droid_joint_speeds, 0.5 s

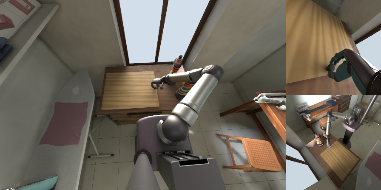R joints 44 81 38 88 -2 15 -91, 549 -20 838, 0 0 -100, 55 84 0, 24, tips 15 25 124, 24 64 126, 6 63 126, -10 40 66, -21 39 60. Torso joints 846. Base. Camera 7 148 1712, 46 -3 -89, -7 -100 0

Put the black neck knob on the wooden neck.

[0.05, -0.13, 0.03, 0.06, -0.02, 0.14, -0.01, 0.93, 0.000, 0.008, -0.002, 0.000, -0.009, -0.002, 0.000, -0.009, -0.004, 0.000, 0.000, -0.008, 0.002, 0.002, -0.005, 0.000, 0.000, 0.000, 0.000]
